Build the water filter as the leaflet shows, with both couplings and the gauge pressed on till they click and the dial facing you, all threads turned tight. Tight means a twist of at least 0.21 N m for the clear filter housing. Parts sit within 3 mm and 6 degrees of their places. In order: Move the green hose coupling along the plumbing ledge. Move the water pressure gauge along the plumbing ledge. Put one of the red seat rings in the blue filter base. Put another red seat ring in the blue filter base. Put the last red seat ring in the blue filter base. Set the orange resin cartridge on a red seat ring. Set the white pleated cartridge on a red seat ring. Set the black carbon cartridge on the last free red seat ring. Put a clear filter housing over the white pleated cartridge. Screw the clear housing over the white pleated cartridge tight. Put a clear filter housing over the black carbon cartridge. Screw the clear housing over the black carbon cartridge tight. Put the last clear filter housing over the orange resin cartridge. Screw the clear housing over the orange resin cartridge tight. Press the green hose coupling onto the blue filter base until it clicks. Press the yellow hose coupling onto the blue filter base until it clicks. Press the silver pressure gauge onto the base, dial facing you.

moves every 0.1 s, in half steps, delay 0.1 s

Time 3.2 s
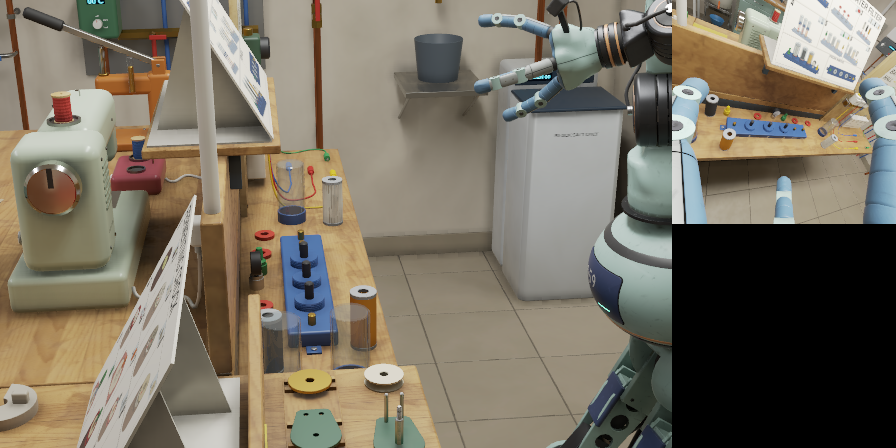C522 R555587603409529530532502595142t500418647i571541647m429541647e625518654

hold
R502500489
R505500471500498500500
R506500454
R502500444
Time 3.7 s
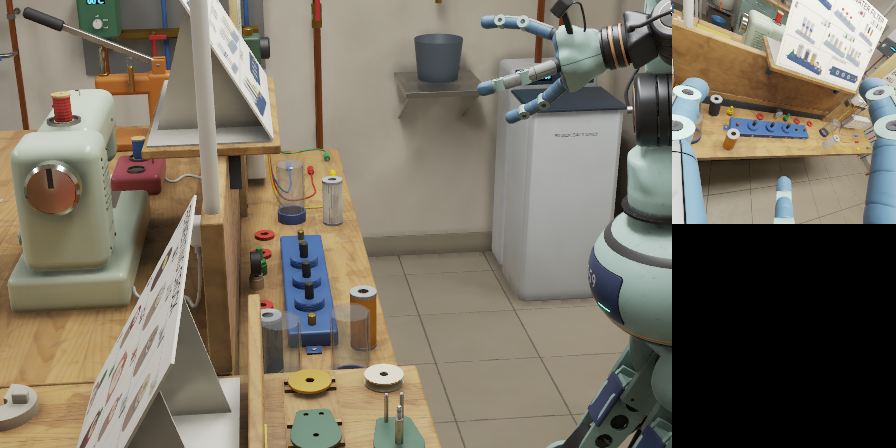C522 R556587598409529529531502595142t500418647i571541647m429541647e623518649

R500500448500502500500
R500502460
R500500474
R501500490
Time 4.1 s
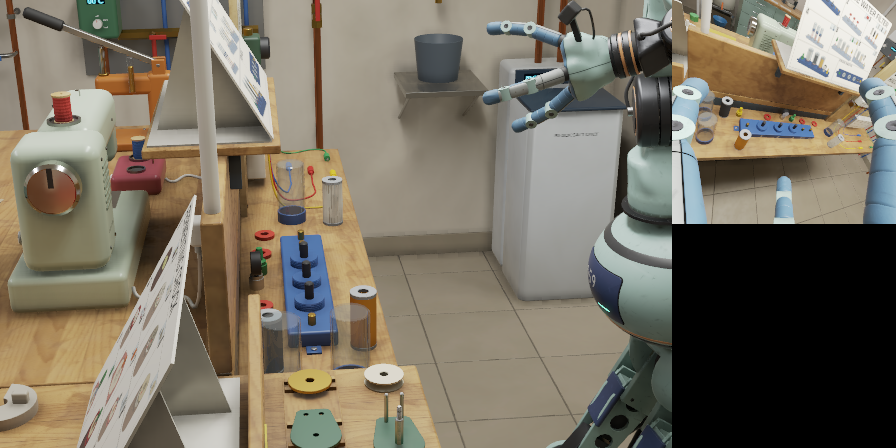C522 R556587588409529530532502595142t500418647i571541647m429541647e621518639

hold
hold
hold
B501498500
B504492500
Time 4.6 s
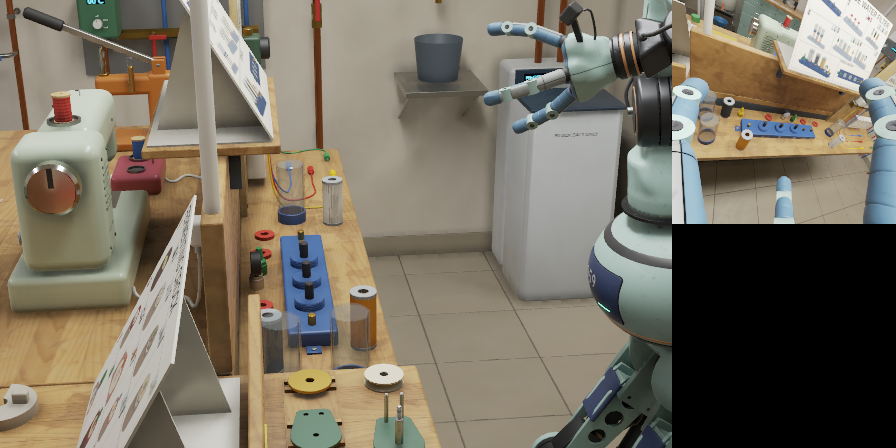C522 R556588588409529530532502595142t500418647i571541647m429541647e620518639

B508484500
B511476500
B513471499
B515469499
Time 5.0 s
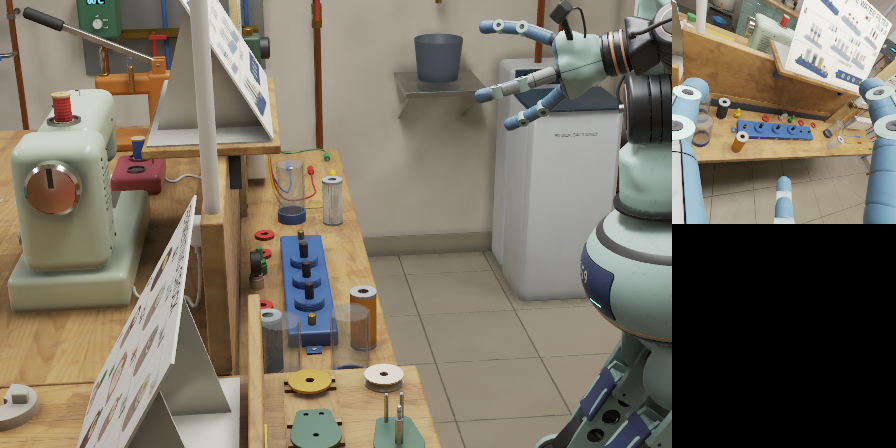C522 R552588596409529530532502595142t500418647i571541647m429541647e615518648

B515469499
B514471500
B512474500
B510480500
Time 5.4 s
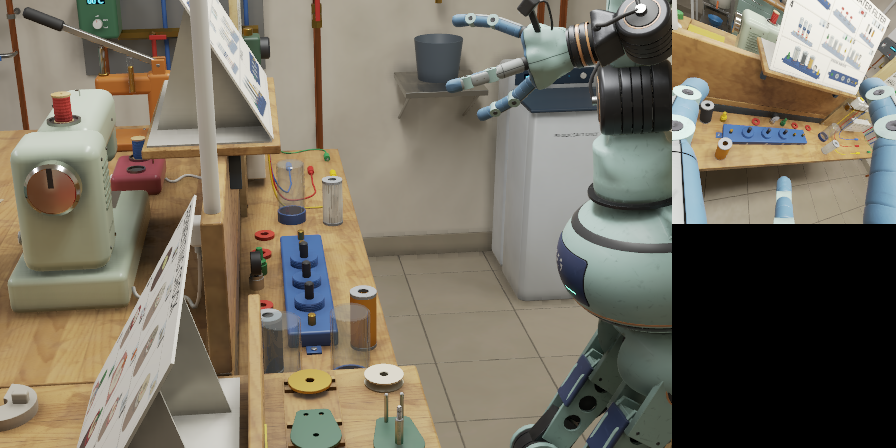C522 R544588608409529530532502595142t500418647i571541647m429541647e608518660

B506488500
hold
hold
hold
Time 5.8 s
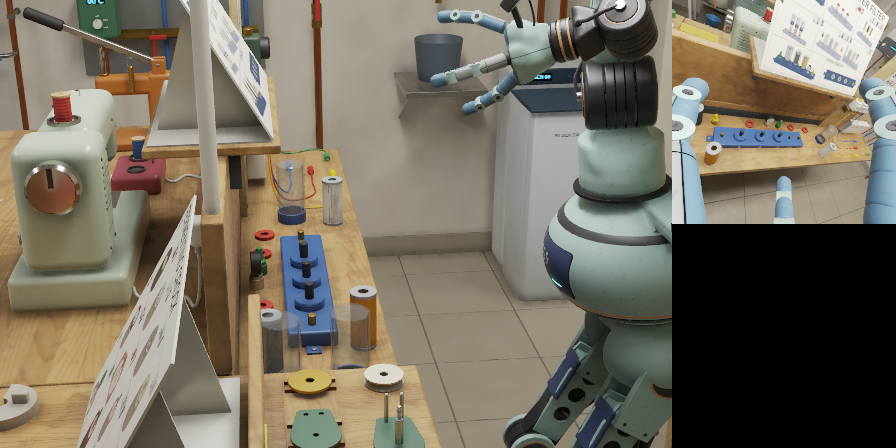C522 R542588613409529530532502595142t500418647i571541647m429541647e606518663

hold
hold
hold
hold
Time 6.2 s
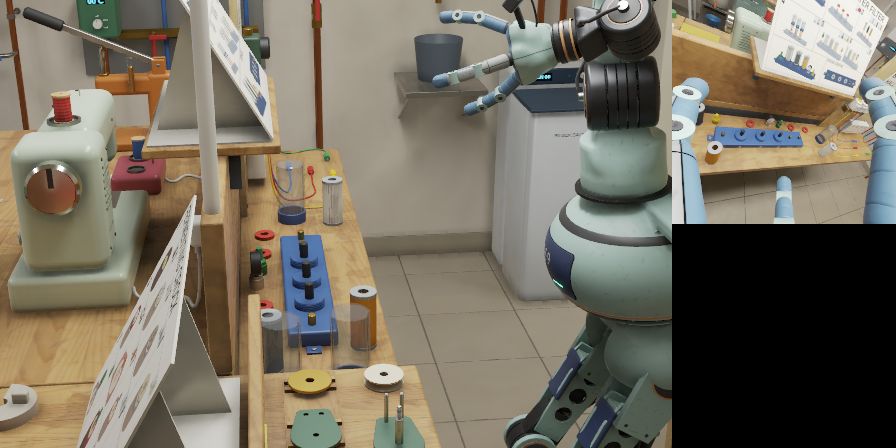C522 R542588613409529530532502595142t500418647i571541647m429541647e606518663

R483512506493510497500t500507500i494497500m506497500
R463526516484520494500t500512500i490494500m510494500
R453532520479526492500t500511500i490494500m510494500
R456532521479526492500t500509499i491495499m509495499
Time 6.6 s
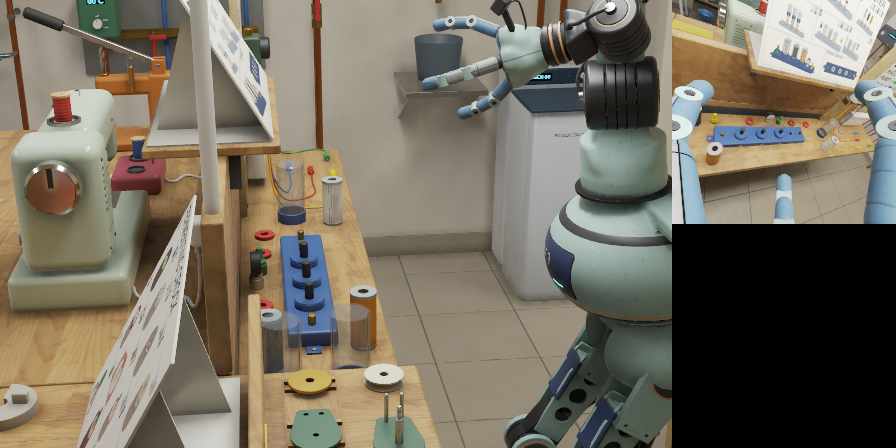C522 R535592616415536538544510589126t500429647i561535647m439535647e605518659

R459534521477526493500t500506500i491495500m509495500
R457536522475526494500t500505500i490495500m510495500
R457536522475526497500t500505500i490494500m510494500
R457536522473528498500t500507500i490494500m510494500
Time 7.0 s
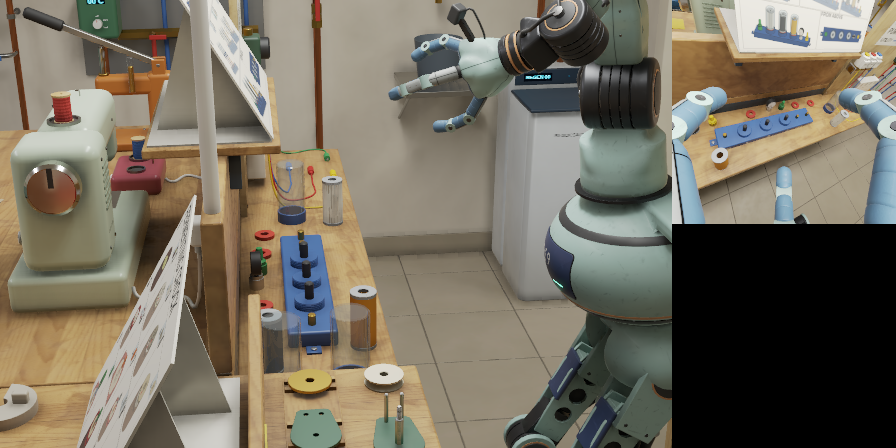C522 R528599620424546546560521578107t500435647i552530647m448530647e602519654

R460536523473528498500t500508500i490494500m510494500
R461538525470528498500t500508500i490494500m510494500
R461536525471526499500t500508500i490494500m510494500
R462536526472528501500t500508500i490494500m510494500
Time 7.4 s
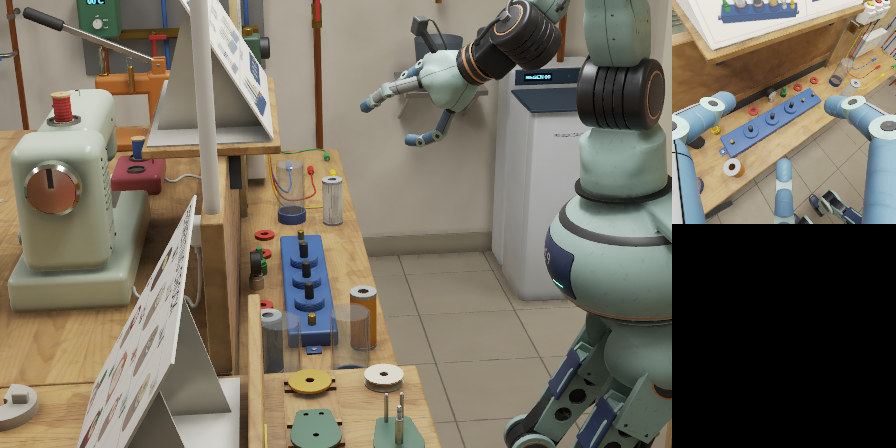C522 R519608625435557550575534557083t500445647i540523647m460523647e597520651

R462538526471530502500t500509500i489494500m511494500
R462540526469530503500t500511500i489494500m511494500
R462540526469530503500t500512500i489494500m511494500
R465538527470530505500t500512500i490494500m510494500
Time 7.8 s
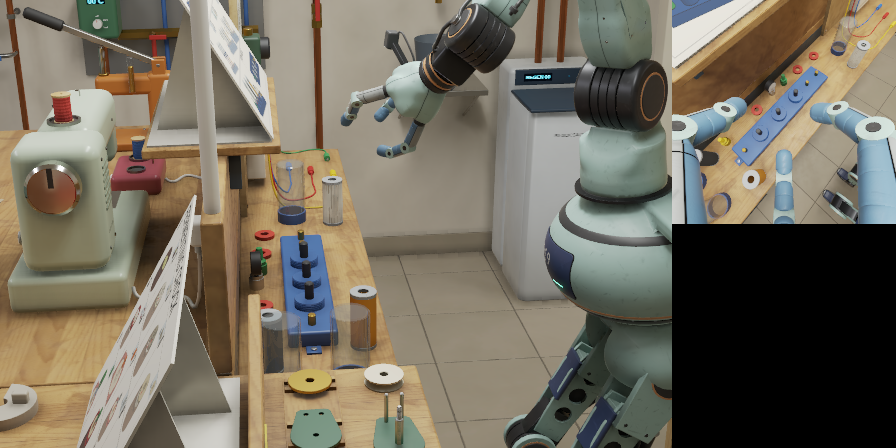C522 R511617631446568550584545530056t500457647i528516647m472516647e592522649

R463538528470532505500t500512500i495497500m505497500
R463538528470532505500t500513500i496498500m504498500
R464540530471532507500t500504500i498498499m502498499
R466540529472532508500t500508497i487492494m513492494
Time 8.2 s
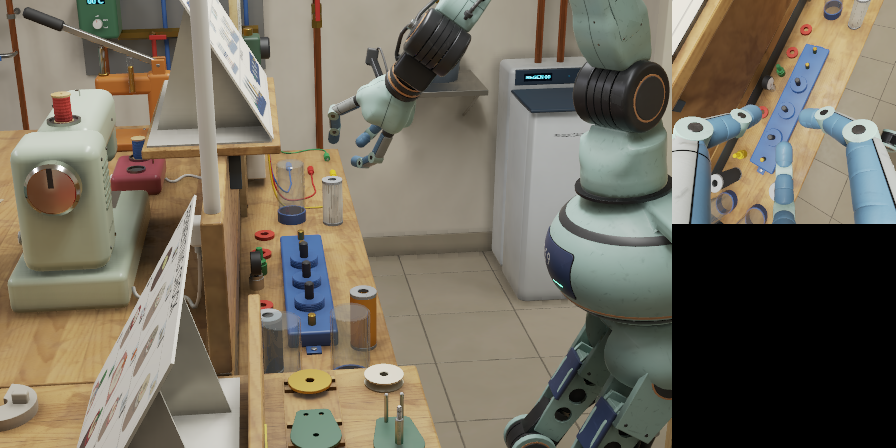C522 R503626636455577546586551498035t500472647i521512647m479512647e585524648

R466538529472532508500t500504500i499500500m501500500
R466538529472532508500t500509497i492495496m508495496
R467540530472532508500t500515494i486492492m514492492
R467540530472534508500t500500501i505503502m495503502
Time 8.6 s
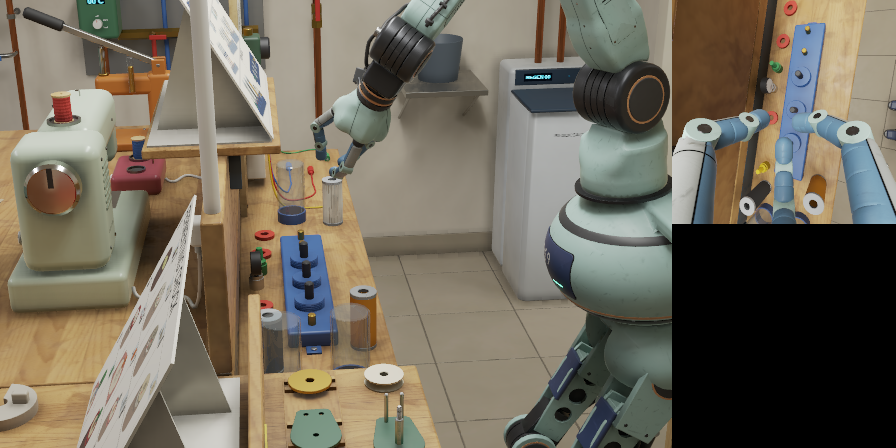C522 R496634643461583539578552466019t500479645i514508644m486508644e578527649

R468540532474534507500t500495503
R468540532475532509500
R467540530474532512500
R468540532476532511500
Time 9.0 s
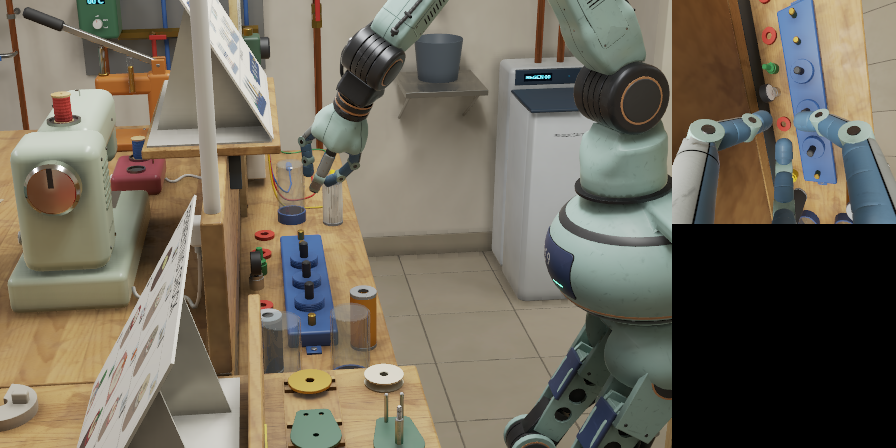C522 R488645650465589530560546435029t500477646i519511647m481511647e571531651

R468540532475534509500
R468540532476532511500
R468540532478532509500
R470540531478532509500
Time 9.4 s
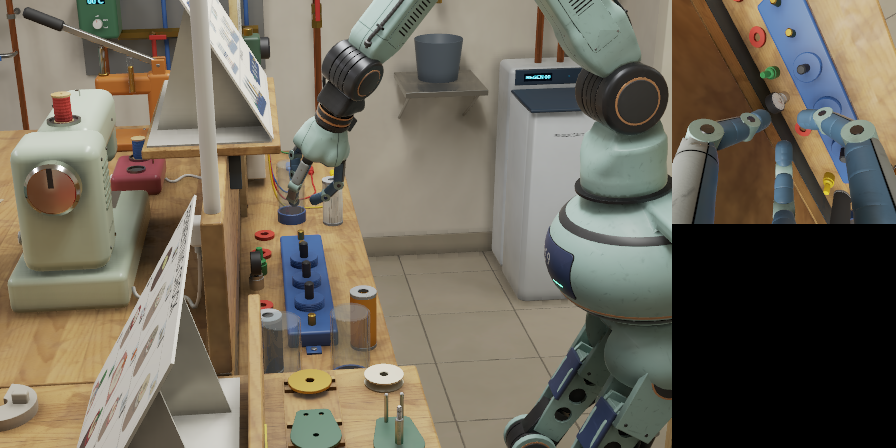C522 R482652656466591524541537417030t500477646i520512647m480512647e563535654

R468540532479530511500
R469540534480530510500
R469540534480530510500
R469540534480528510500
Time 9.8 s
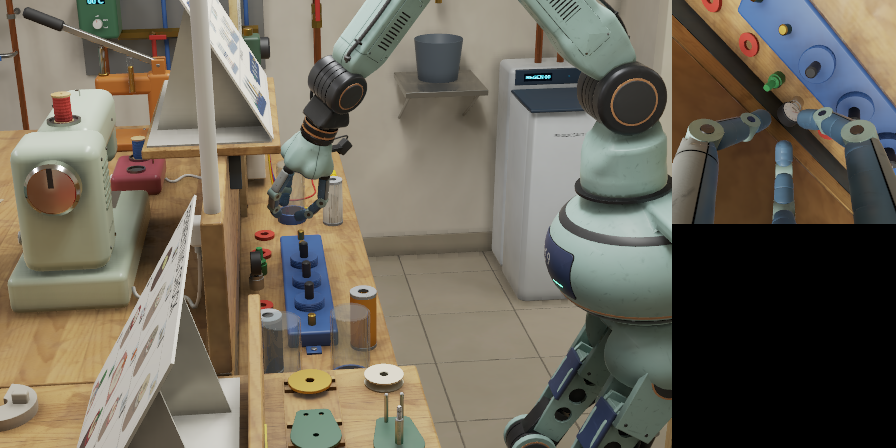C522 R474662663464592517515524404030t500477646i520512647m480512647e555541658

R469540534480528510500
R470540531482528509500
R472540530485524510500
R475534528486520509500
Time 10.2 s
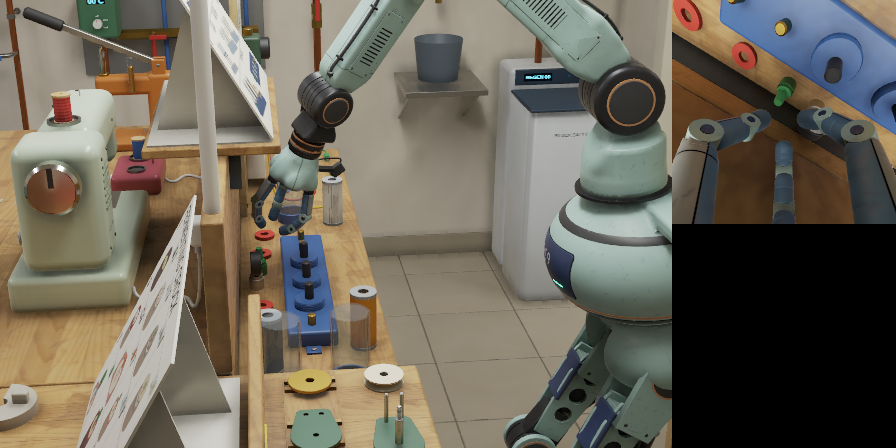C522 R467671670461591512494511401030t500477646i520512647m480512647e548548662

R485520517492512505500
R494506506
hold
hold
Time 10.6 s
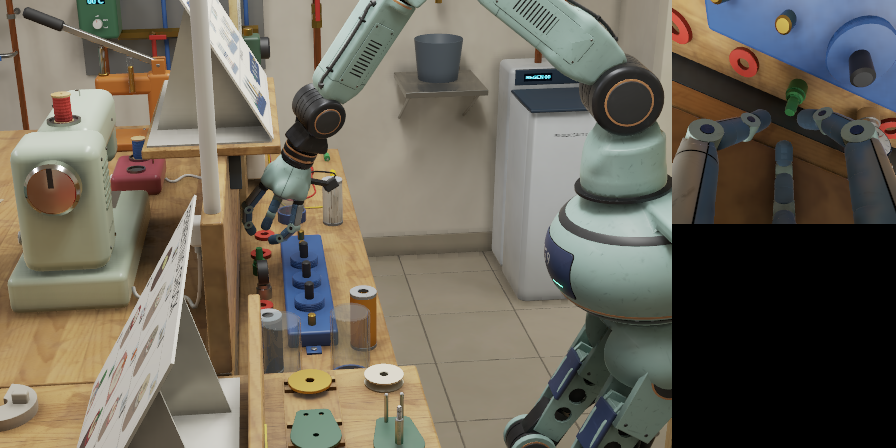C522 R465674672459591511489507401030t500477646i520512647m480512647e546550664

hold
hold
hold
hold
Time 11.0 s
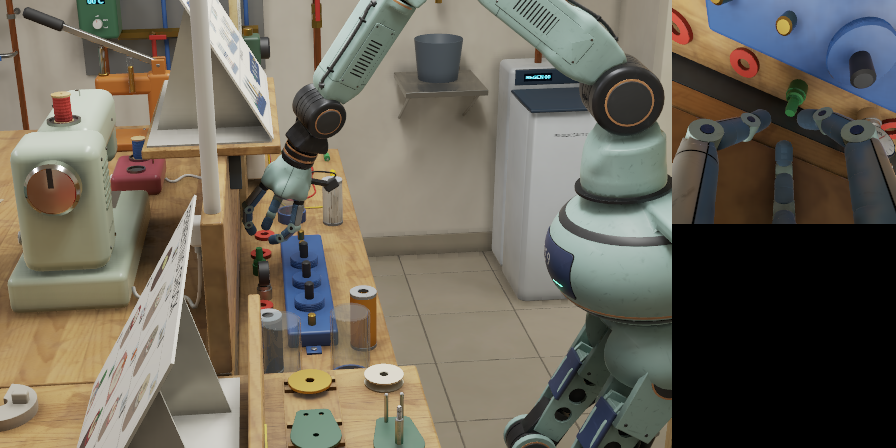C522 R465674672459591511489507401030t500477646i520512647m480512647e546550664

hold
R497512495500502500500
R492526491
R489536493
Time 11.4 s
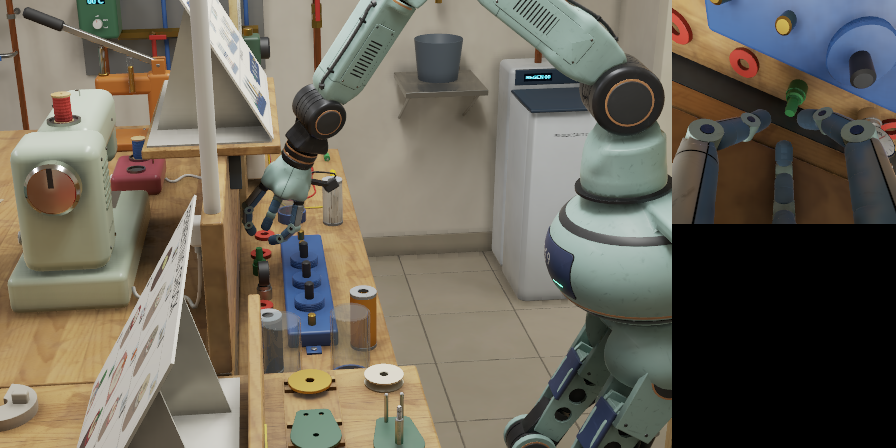C522 R465676671459591511488507401030t500477646i520512647m480512647e544552663

R490536499
R494530502
R497522502
R497512499
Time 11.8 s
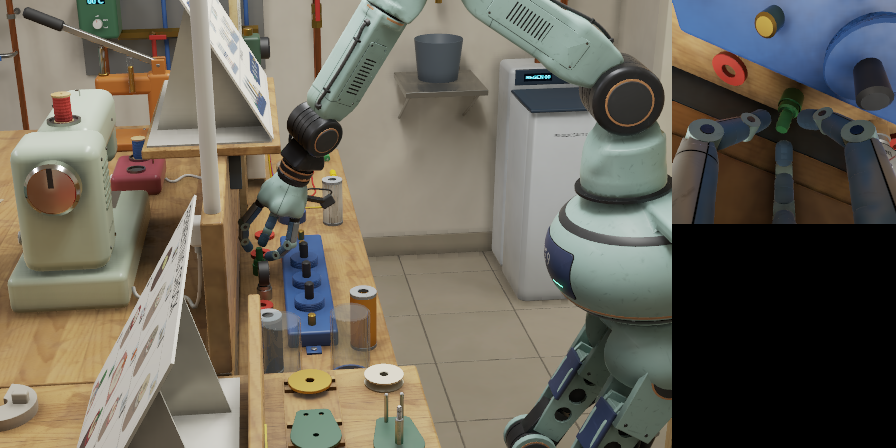C522 R463683671459591511488507401030t500477646i520512647m480512647e541557663

hold
R500500500
hold
Rt500505500i495497500m505497500
hold
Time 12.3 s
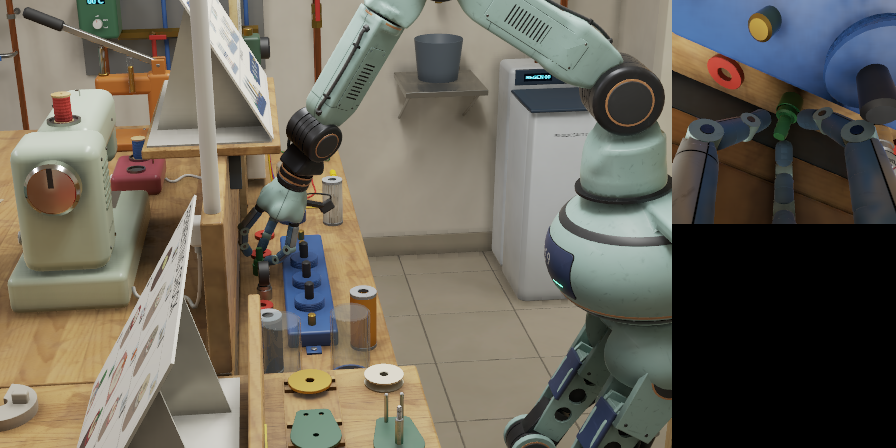C522 R463684671459591511488507401030t500477646i520512647m480512647e540557663

Rt500505500
Rt500505500i495497500m505497500
Rt500505500i495497500m505497500
Rt500505500i495497500m505497500
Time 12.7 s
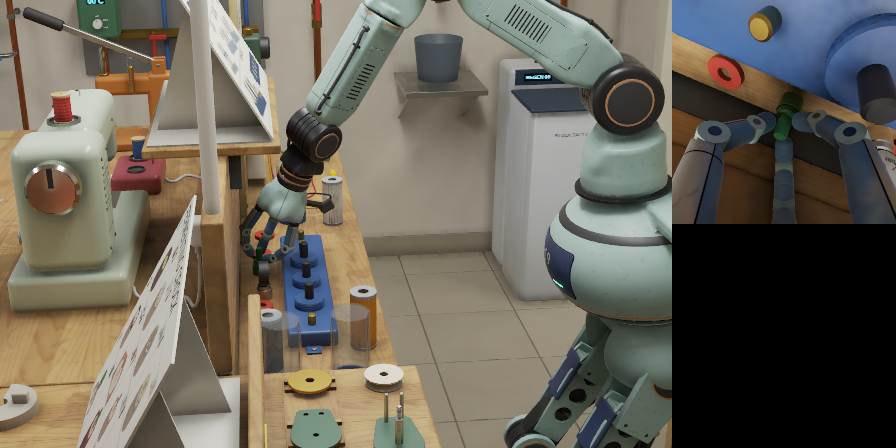C522 R463684671459591511488507401016t500484647i514508647m486508647e540557663

Rt500505500i495497500m505497500
Rt500500499i497498499m501499499
Rt500504498i495497497m506497497
Rt500507496i491495494m510494494
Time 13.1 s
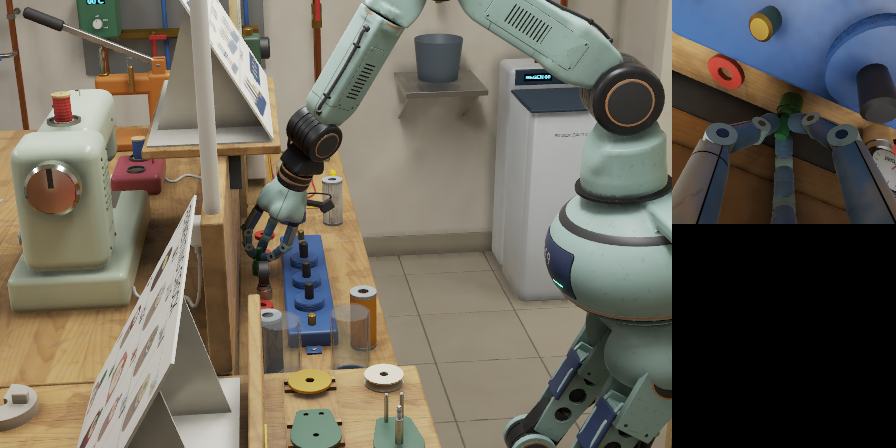C522 R463684671459591511488507401012t500486647i511506647m488507647e540557663

hold
Rt500506498i494496497m508495496
hold
hold
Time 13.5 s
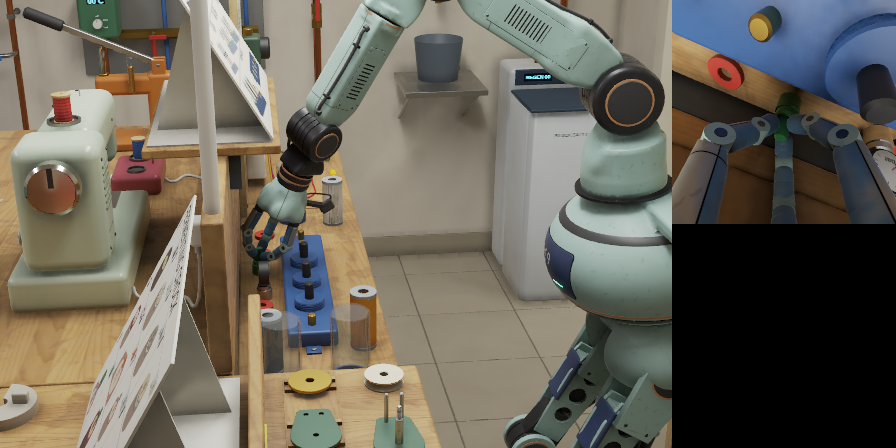C522 R463684671459591511488507401010t500486647i511506647m489507647e540557663

Rt500506497
hold
hold
R504482500i493496496
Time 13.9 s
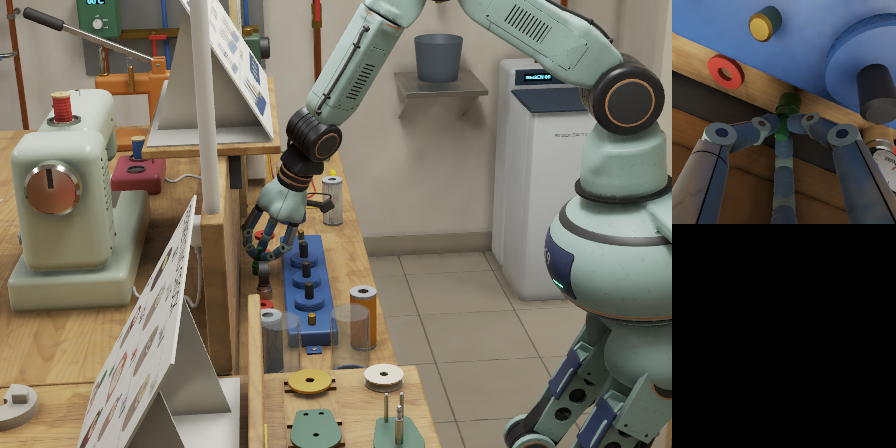C522 R463684671459591511488507401010t500487647i511506647m489507647e540557663

R510460496
R520444490
R533440481499502498500i492496496m508494495
R550434466499506498500t500507497
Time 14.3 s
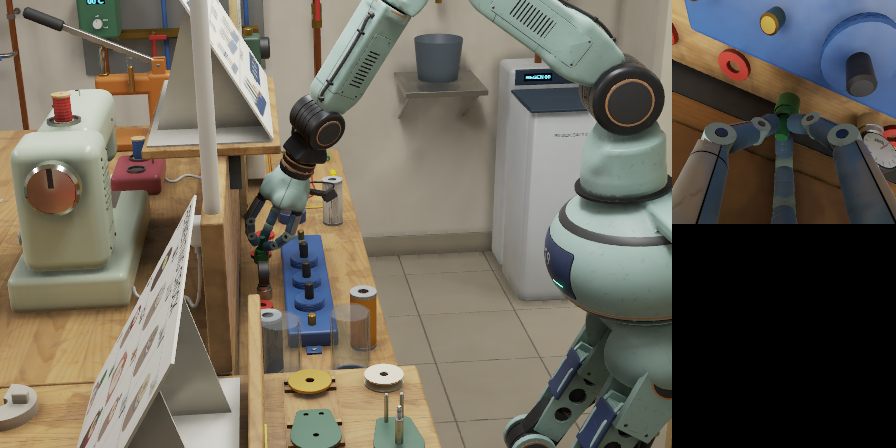C522 R466675669459591511488507401010t500487647i511506647m489507647e547549662

R564438452499506498500m509494495
R573454440499506498500t500508496i490495494m509493494
R578470432496506498500
R576494426496508498500
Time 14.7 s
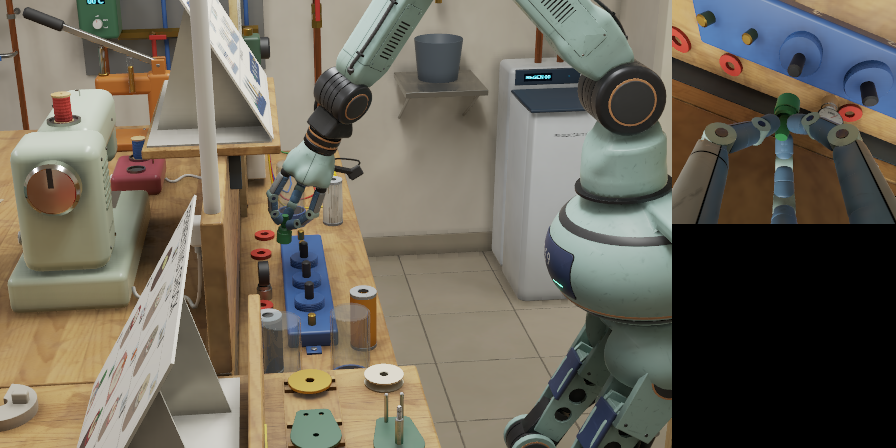C522 R480663659460591512483506402009t500487646i511506646m489506647e560537657

R573514421498508497500i491495495m509493495
R567530419498506497500
R563542420496506498500
R557554426496506498500
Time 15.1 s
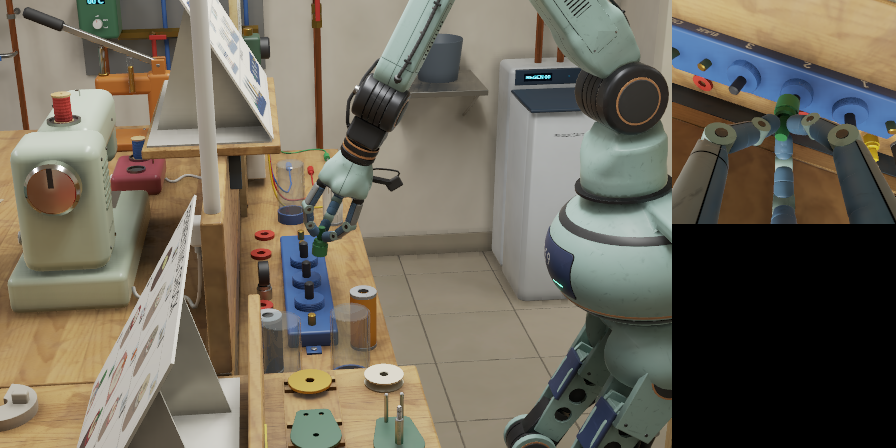C522 R495666642462591513478505402009t500487646i510506646m489506647e563536648

R550562433498504497500
R536558449
R525548465497502499500
R513526483
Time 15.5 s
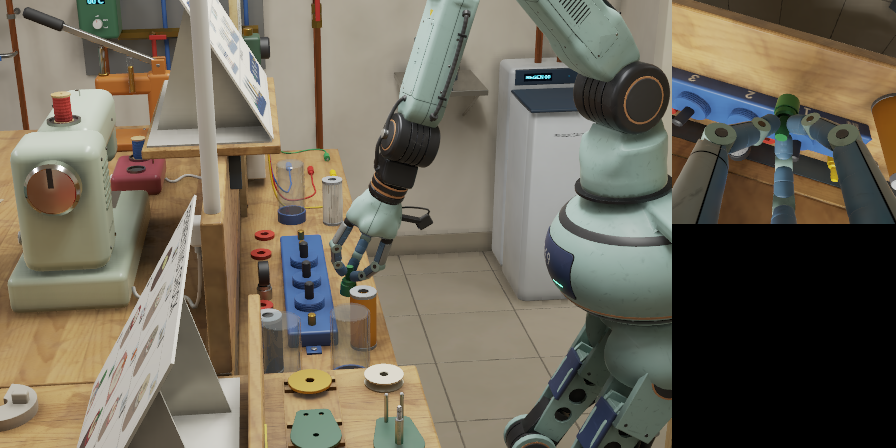C522 R505678630463592513476504403009t500487646i510506646m489506647e558542639

R504508495
hold
hold
R498502501
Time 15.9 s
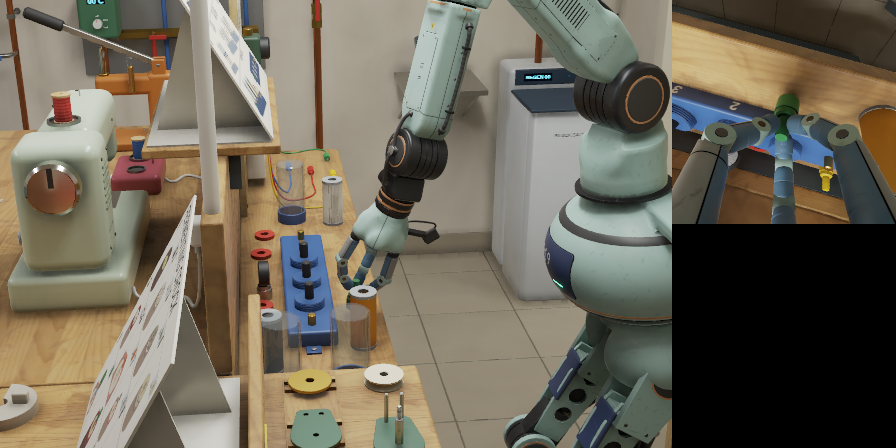C522 R506680628463592512475503403009t500487646i510506646m489506647e558543638

R501504502497500495500
R501506502493500493500
R498508501494500494500
R500508500497498495500
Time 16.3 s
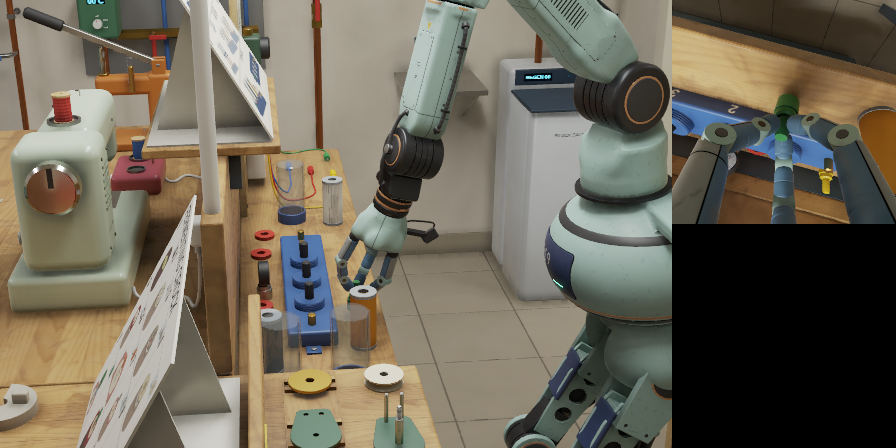C522 R506681628466594510475501403009t500487646i510506646m489506647e557543639

R500508500
R501510502
R501510502
R500508500i492494495
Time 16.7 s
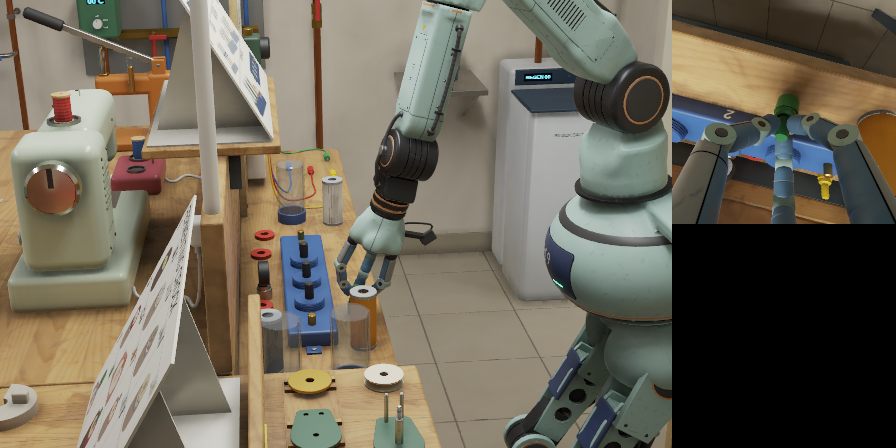C522 R506684629468594509476501403009t500487646i510506646m489506647e555545639

hold
R502498499
hold
hold
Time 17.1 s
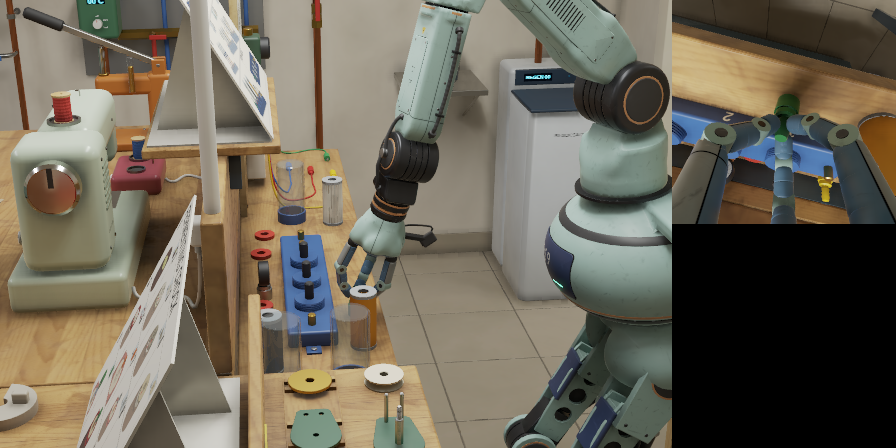C522 R506684628468594509476501403009t500487646i510506646m489506647e555544639

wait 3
Rt500504498i496497498m505496497
Rt500501500i499500500m501500500
Rt500498500i502501500m498501500
Rt500496500i503502500m497502500
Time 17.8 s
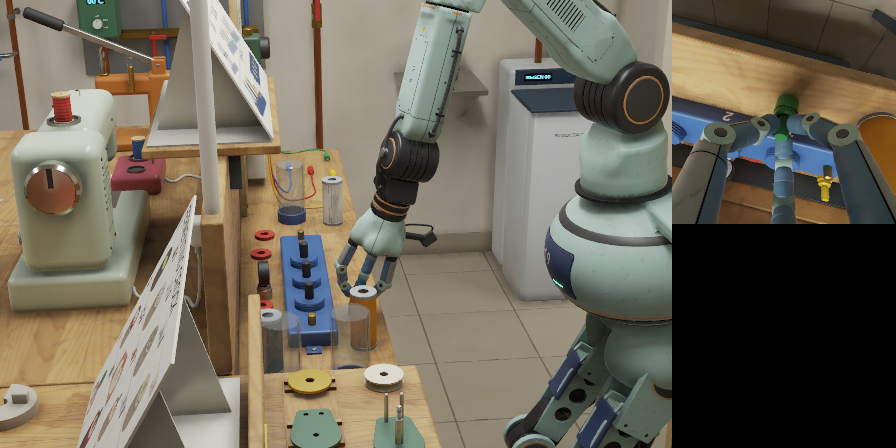C522 R506684628468594509476501403011t500486647i511506647m488507647e555544639

Rt500491499i509505499m492504499
Rt500491500i508505500m492504500
Rt500495500m494503500
Rm498502500
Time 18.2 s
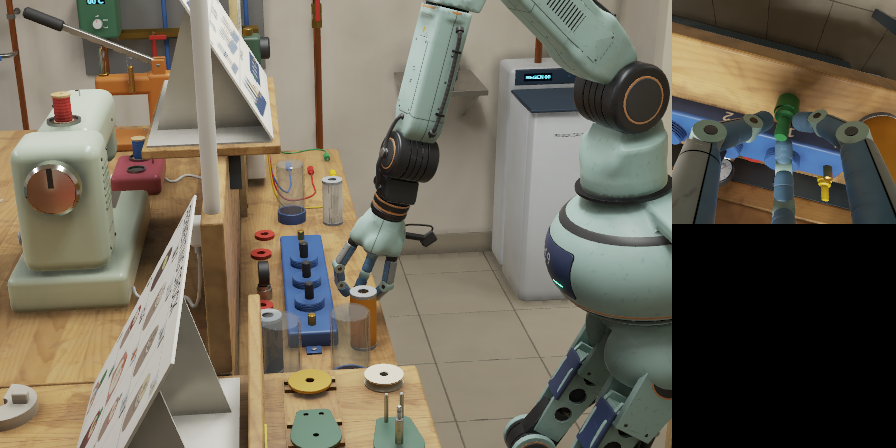C522 R506684628468594509476501403029t500477646i519511646m480511647e555544639

Ri501500500
hold
hold
R502484499
R502466499498504501500t500494500i506504500m494503500
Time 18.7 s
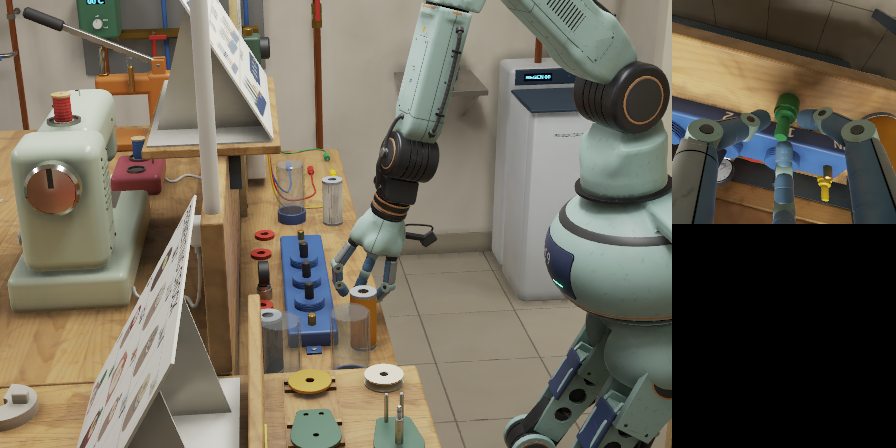C522 R506682628468594509476501403030t500477646i520511646m480512646e556544640

R501458502489514502500t500485500i513508500m486507500
R498458504482524502500
R493460507473534503500m491505500
R489468509469542503500i504502500
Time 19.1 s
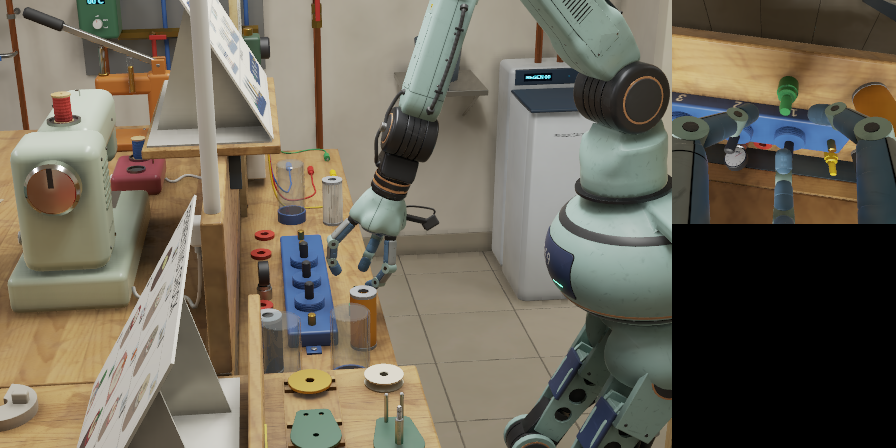C522 R506673629467594502460488409058t500463646i532518646m468518647e562537645

R484474512469544503500t500499500m499501500
R481478515469544503500
R479482516466546503500
R478484514466546503500
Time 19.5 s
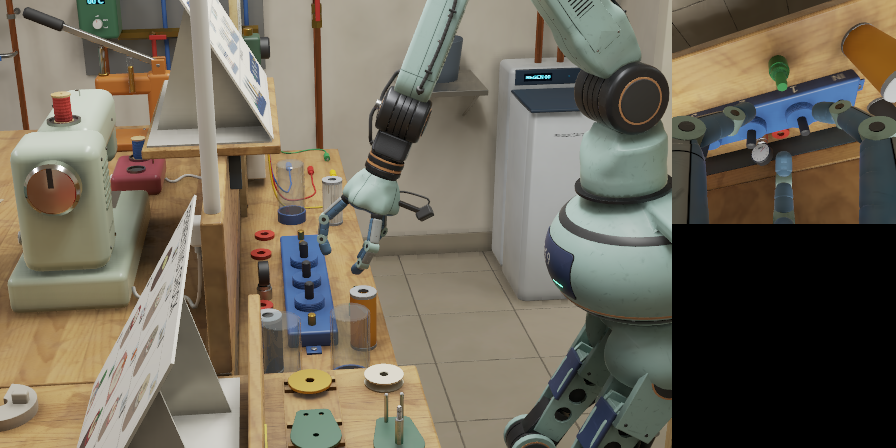C522 R502668631464593491433468433061t500462646i533519646m467519647e565534650

R476486515467544504500
R477490517469544503500
R477492517469544503500
R476494515467544504500
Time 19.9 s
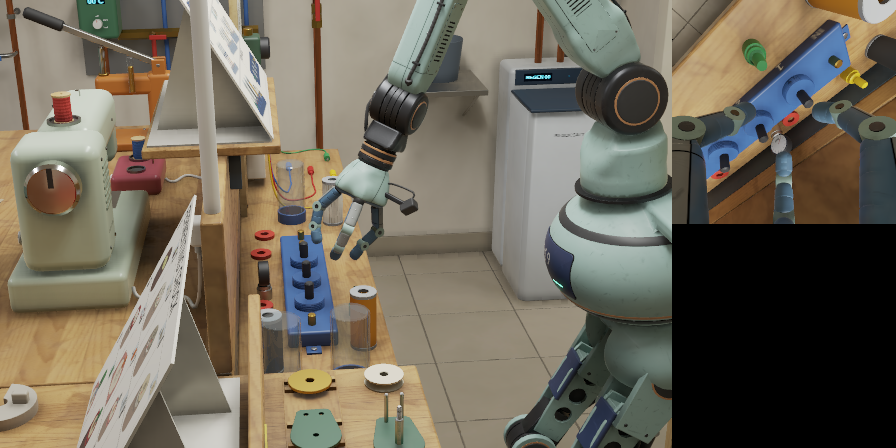C522 R496666635456588481416453474061t500462646i533519646m467519647e564534654

R475494516467546504500
R473496517468546506500
R473500517468546506500
R473502517468544506500
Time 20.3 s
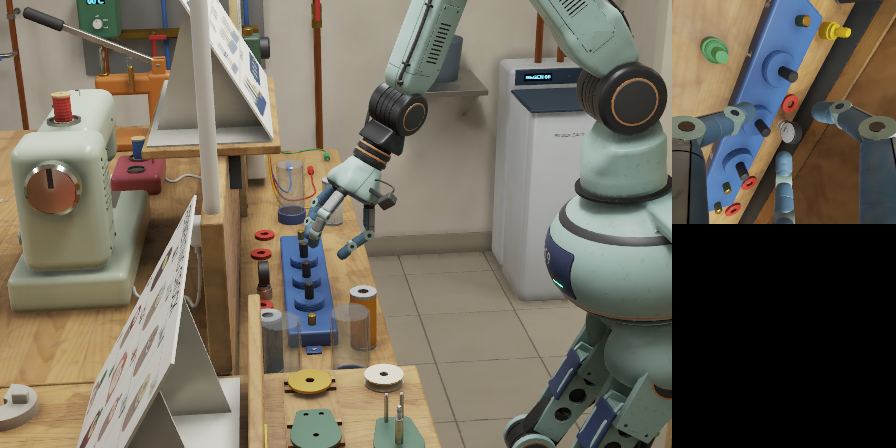C522 R491665637448582478415449510061t500462646i533519646m467519647e562536657

R471502518468546506500
R471504518469546508500
R471508518470546509500
R470512519470546509500
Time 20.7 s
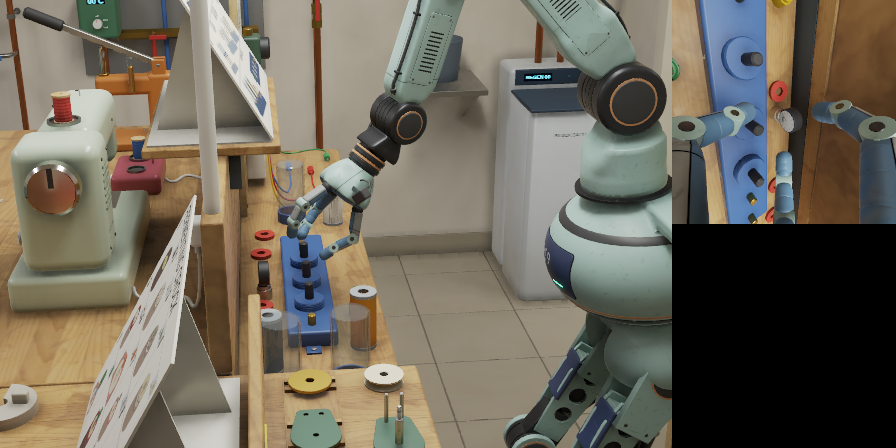C522 R483666642435573481431453555061t500462646i533519646m467519647e557539658

R468514520471544511500
R468518520474542512500
R470520519479536511500
R475520516485526507500
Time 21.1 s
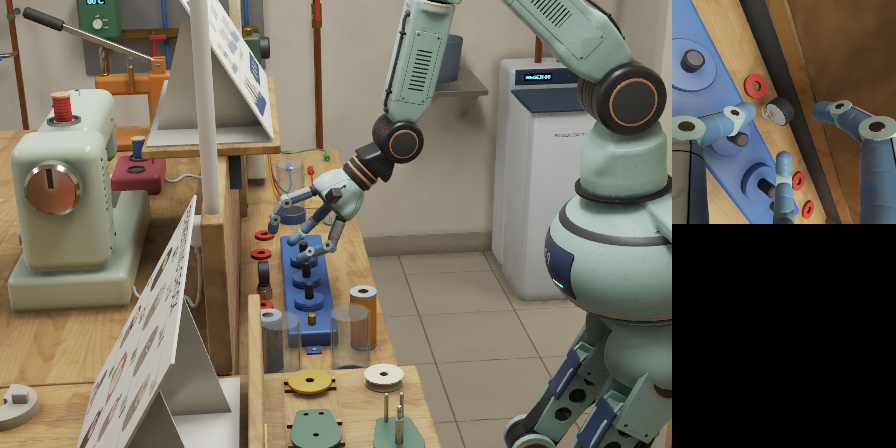C522 R477669646426566488452460578061t500462646i533519646m467519647e550546657

R488514510493514504500
R495504503
R500500500
R500500500500500500500
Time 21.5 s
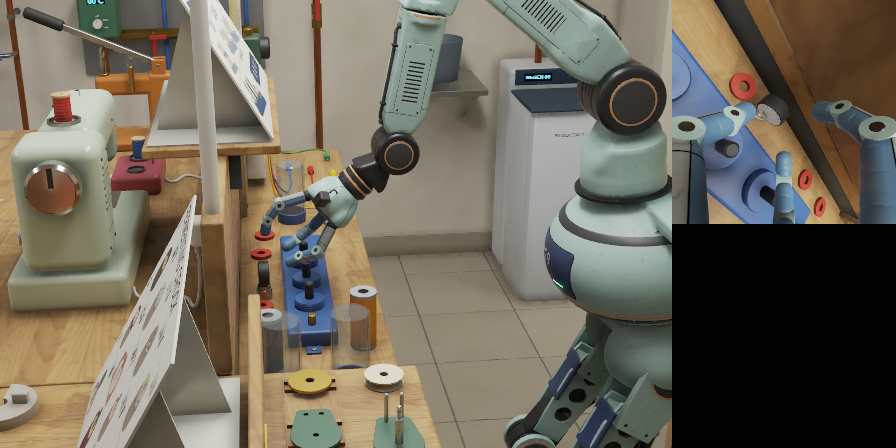C522 R475671647424564490457462582061t500462646i533519646m467519647e548548656

hold
R499502498
R488514496500502500500
R476528496
R466534495
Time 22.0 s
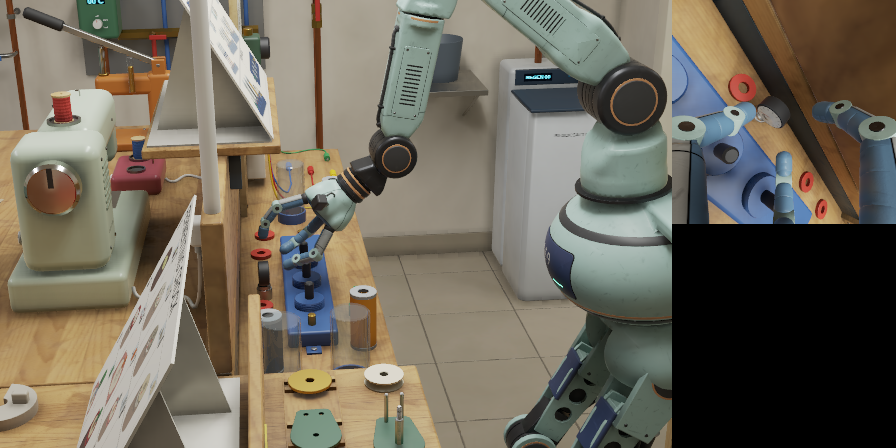C522 R471675646424564491458462582061t500462646i533519646m467519647e545551656

R465532496
R472524497
R479518497
hold
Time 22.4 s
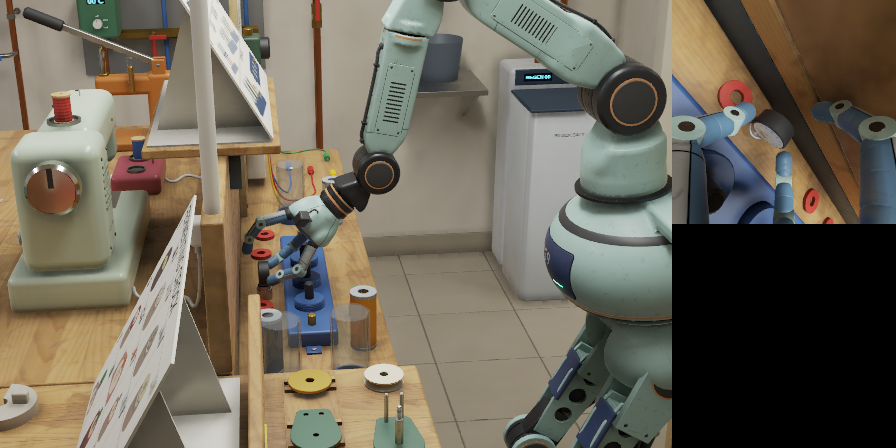C522 R466680646424564491458462582061t500462646i533519646m467519647e541557655

R497504499
hold
Rt500512500i490494500m510494500
hold
Rt500508500i493496500m507496500
